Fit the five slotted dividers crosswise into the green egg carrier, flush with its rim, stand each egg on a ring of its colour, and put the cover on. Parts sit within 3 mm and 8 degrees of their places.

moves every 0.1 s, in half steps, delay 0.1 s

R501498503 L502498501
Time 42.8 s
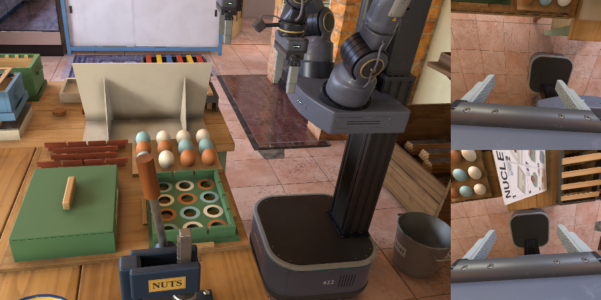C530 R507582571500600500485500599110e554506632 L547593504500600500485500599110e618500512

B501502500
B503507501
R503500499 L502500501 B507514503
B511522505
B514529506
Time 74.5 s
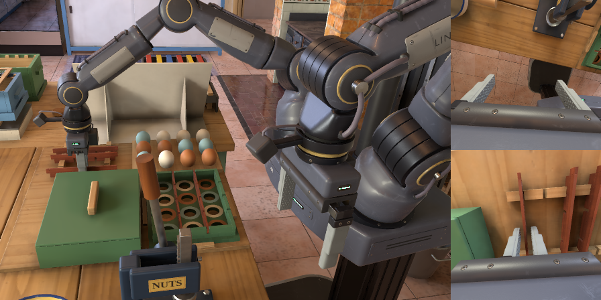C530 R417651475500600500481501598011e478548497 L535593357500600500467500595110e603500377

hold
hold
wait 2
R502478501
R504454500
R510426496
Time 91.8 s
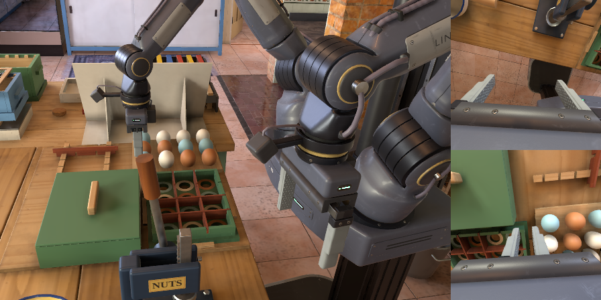C530 R451631473500600500481500598022e499519504 L535593357500600500467500595110e603501377

R412498565
R413500563
R410504564
R413508563
R418520561
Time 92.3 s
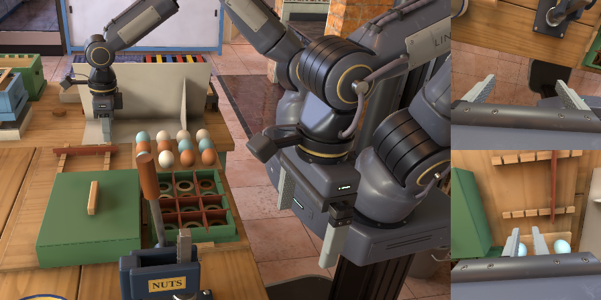C530 R429631489500600500481500598022e491528508 L535592357500600500467500595110e603501377

R428538554
R447548539
R472548521
R492534508
R502514501
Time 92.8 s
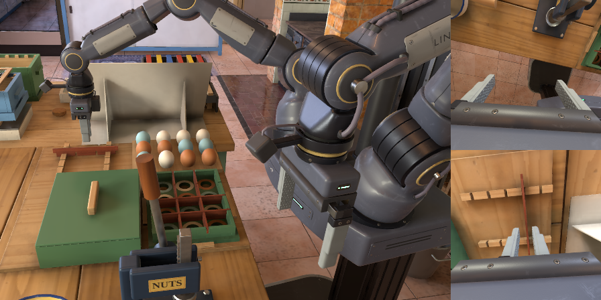C530 R413641501500600500481500598022e481544511 L535592357500600500467500595110e603501377

hold
R503498499500500500500
hold
hold
R500516500
R500532500
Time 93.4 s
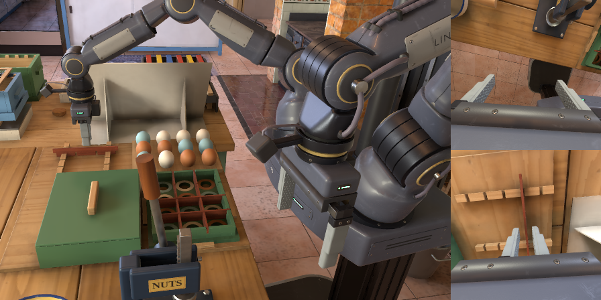C530 R413643501500600500481500598022e481545511 L535592357500600500467500595110e603501377

R500540500
R500534500
R502520501
R502506501
hold
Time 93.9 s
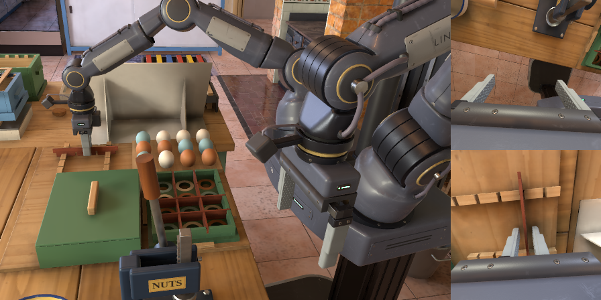C530 R413651501500600500481500598022e478551510 L535592357500600500467500595110e603501377

R503498499500500500478
hold
hold
hold
hold
hold
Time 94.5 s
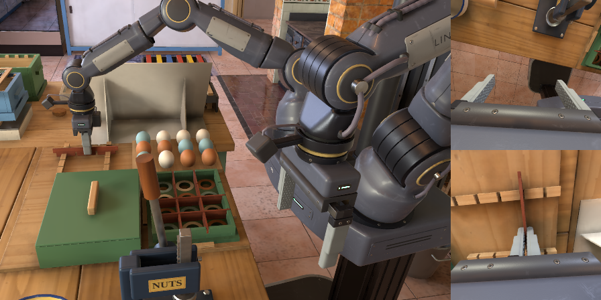C530 R413651501500600500481500598003e478551510 L535592357500600500467500595110e603501377

hold
hold
R502474501
R503448499
R511420494
R528408486
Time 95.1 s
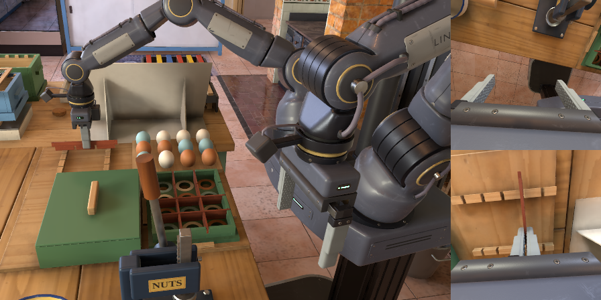C530 R413642500500600500481500598003e481544510 L535592357500600500467500595110e603501377

R555418473
R580440458
R595466449e552428500
R598482446
R601492445
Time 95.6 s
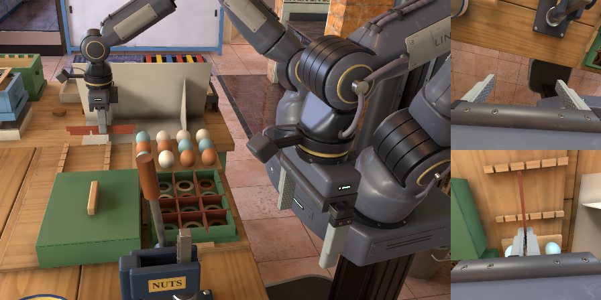C530 R431629491500600500481500598003e492527510 L535592357500600500467500595110e603501377

R600498446
R601500445
R604498444
R603498445
R603500445
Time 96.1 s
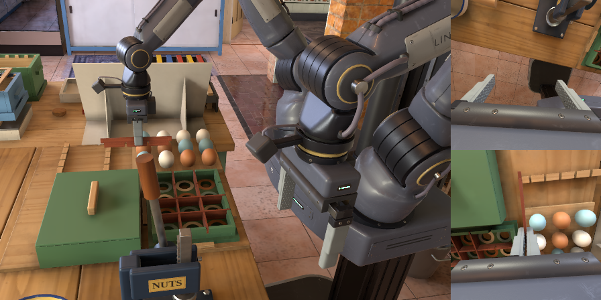C530 R459628474500600500481500598003e505513505 L535593357500600500467500595110e603501377

R604502444
R598508448
R595522449
R583534457
R555542471
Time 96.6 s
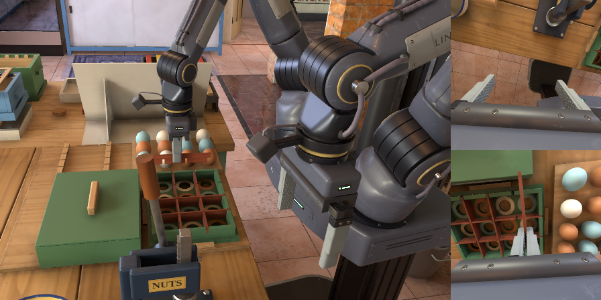C530 R482631461500600500481500598003e511509498 L535593357500600500467500595110e603501377

R527542487
R507538499
R502530501
R501516503
hold
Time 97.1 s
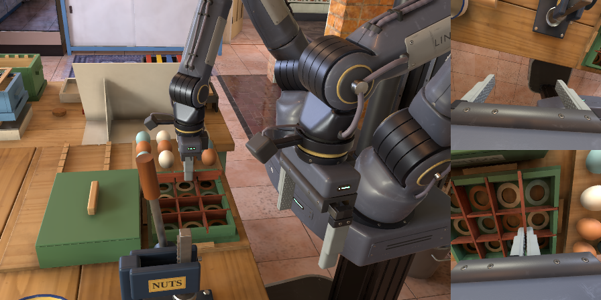C530 R488641459500600500481500598003e506512489 L535593357500600500467500595110e603501377

hold
hold
R500500500
R500502500
R502506501501500498500
R502508501500500496500
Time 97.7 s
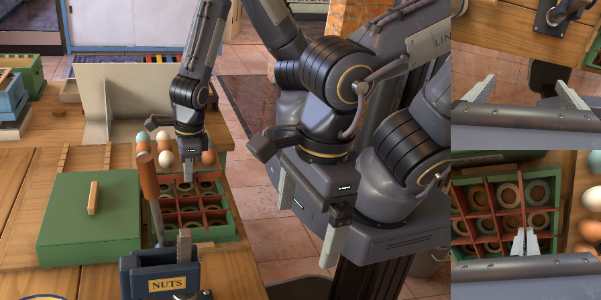C530 R488642459500600500481500598003e506513488 L535593357500600500467500595110e603501377

R502510501500500494500
R502510501500500494500
R502510501
R502510501501500498500
R499510502
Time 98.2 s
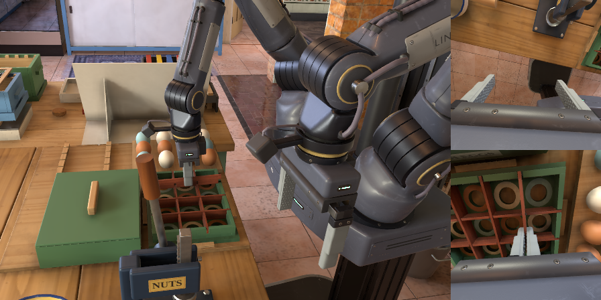C530 R488645459505600501481500598003e502516488 L535593357500600500467500595110e603501377

R499510502
R500510500
R502510501498500504500
R502508501498500506500
R504510502499500508500
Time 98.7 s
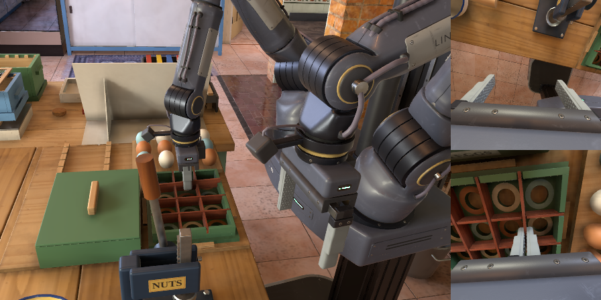C530 R487648459504600500481500598003e501518486 L535593357500600500467500595110e603501377

R502510501499500508500
R502506501
hold
hold
hold
hold
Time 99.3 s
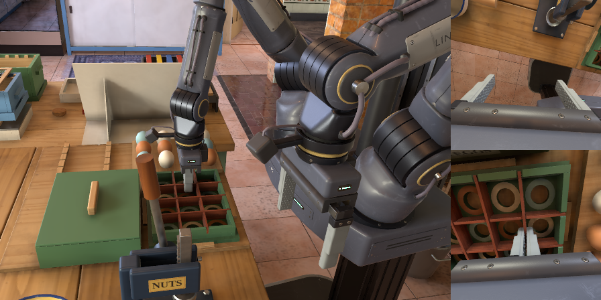C530 R488649458500600500481500598003e502517483 L535593357500600500467500595110e603500377

hold
hold
hold
hold
hold
hold
R502500501500500500519
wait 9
R499496502
R499478502
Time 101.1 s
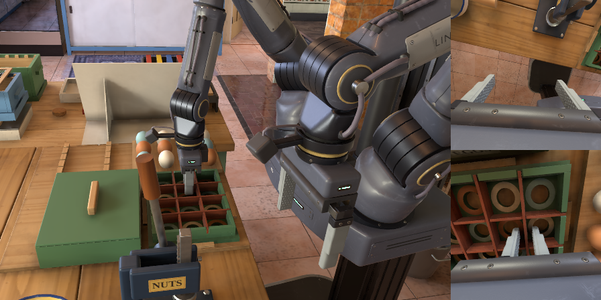C530 R488649458500600500481500598022e502517483 L535593357500600500467500595110e603501377

R501458503499498502500
R508436516500492500500
R513426531500484500536
R515442543500474500500
R517470548500466500500
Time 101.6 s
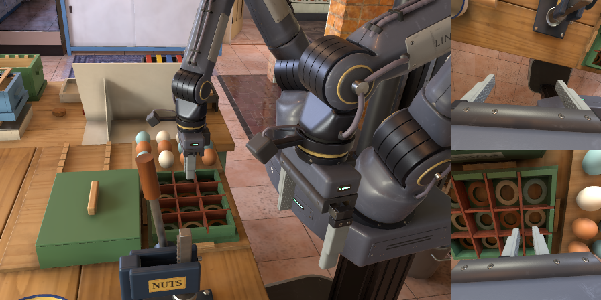C530 R489637461500600500475500597022e509510493 L535593357500600500467500595110e603501377

R518488551500462500500
R518496551503462499500
R520498556503462499500
R522498561500462500500
R523500559500462500500
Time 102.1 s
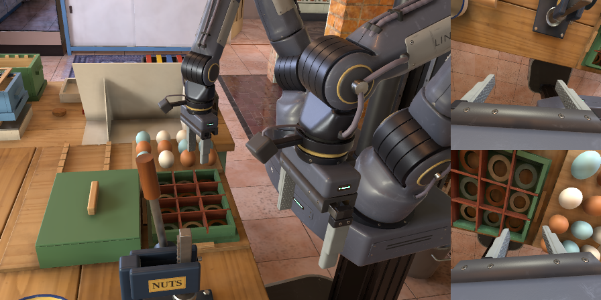C530 R493633475500600500445500583058e516507506 L535593357500600500467500595110e603501377

R521502554500462500500
R520504552500464500500
R518506551500470500500
R516512544502478501500
R512520533502486501500
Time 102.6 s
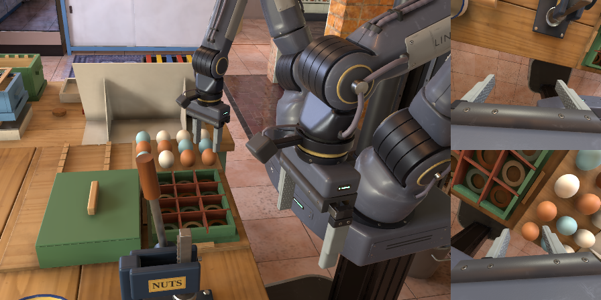C530 R498634489500600499421500561058e521506516 L535593357500600500467500595110e603501377

R508516518
R504506506500498500500
hold
R502498501
hold
hold
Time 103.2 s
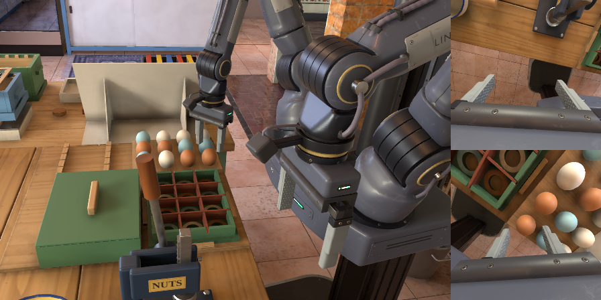C530 R500637493500600500417500556058e520506517 L535593357500600500467500595110e603501377

R502512501
R502526501
R500532500
R500528500
R502516501
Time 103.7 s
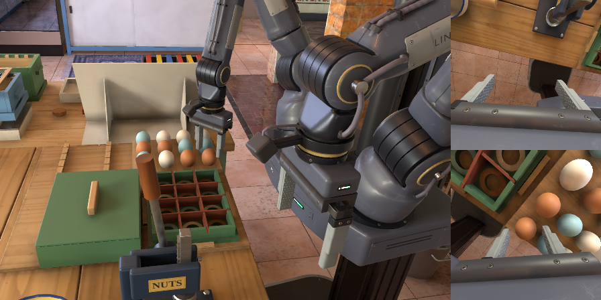C530 R500642493500600500417500556058e514509514 L535593357500600500467500595110e603501377

hold
hold
R500500500500500500479
R500500500
hold
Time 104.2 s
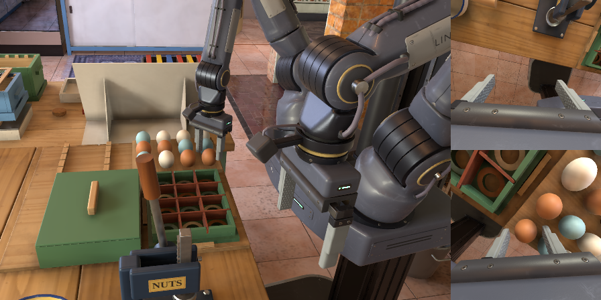C530 R500644493500600500417500556058e511510512 L535593357500600500467500595110e603501377

hold
hold
hold
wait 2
R502476501
R502450496
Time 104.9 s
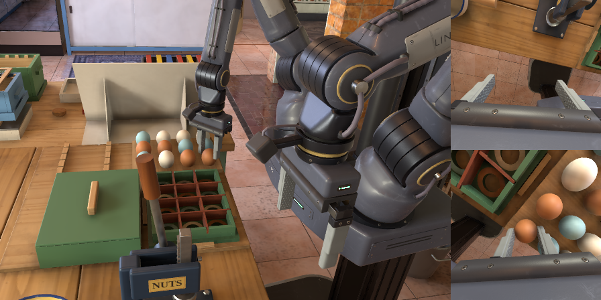C530 R500644493500600500417500556040e511510512 L535593357500600500467500595110e603501377

R506428476
R507424451
R510444420
R512474399
R513492386
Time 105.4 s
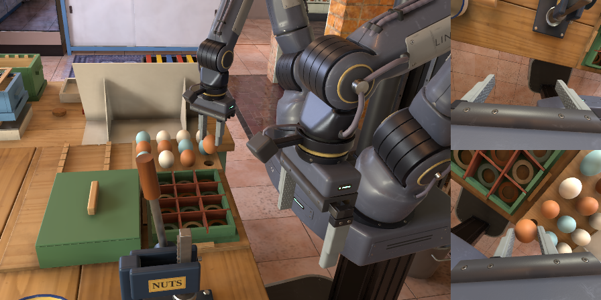C530 R501628484500600500417499556040e526503517 L535592357500600500467500595110e603501377

R514498384
R515500387
R515500387
R515500387
R515500387
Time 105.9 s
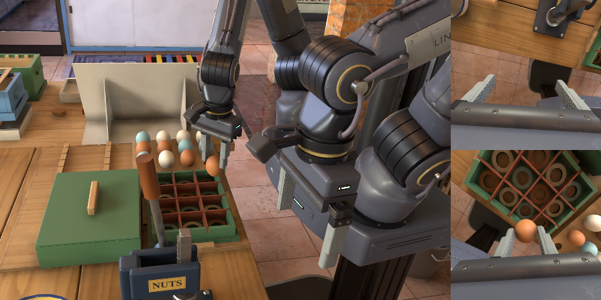C530 R504628451500600501417500556040e515507494 L535593357500600500467500595110e603501377

R514508393
R512520403
R507530436
R504534469
R501522492
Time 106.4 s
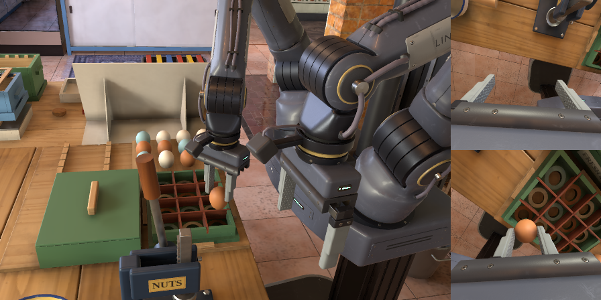C530 R507633427500600501417500556040e510513475 L535593357500600500467500595110e603501377

hold
hold
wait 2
R501500503
R500500504
hold
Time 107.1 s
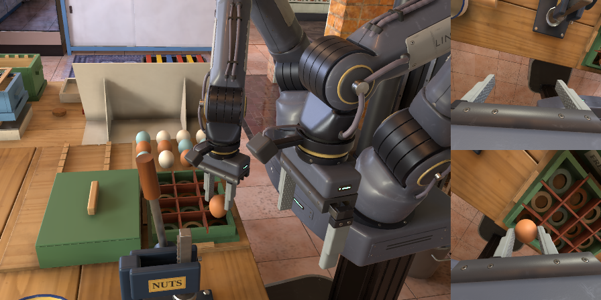C530 R507635426500600500417500556040e510514474 L535593357500600500467500595110e603501377

hold
hold
R502512501
R502524501
R500534500
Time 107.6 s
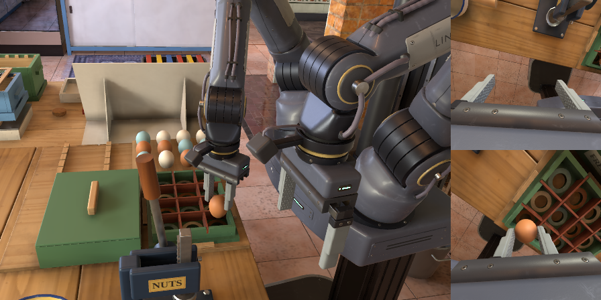C530 R507636427500600500417500556040e510514473 L535593357500600500467500595110e603501377

R500536500e484522476
R502530501
R501520503500500500518
R501510503
hold
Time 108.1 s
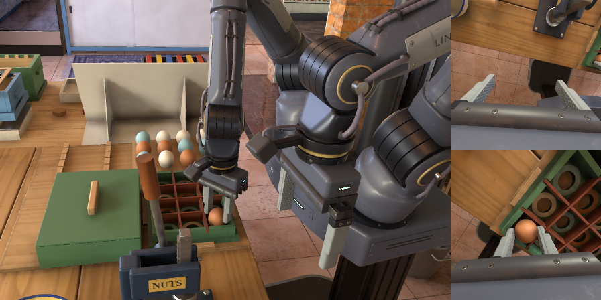C530 R506644427500600500417500556040e507519468 L535593357500600500467500595110e603500377

hold
hold
hold
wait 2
R501478503
R499458508
